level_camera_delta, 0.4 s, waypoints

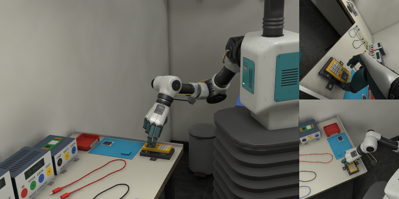R -6 619 1237, -24 97 9, -35 0 -94, 55, tips 15 12 124, 24 82 125, 6 81 125, -10 40 66, -21 39 60. Base. Camera 1545, -2 34 94, 100 5 0

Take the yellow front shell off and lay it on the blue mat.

R504517497491500475500t500500500i500500500m500500500r500500500l500499500 B500500500
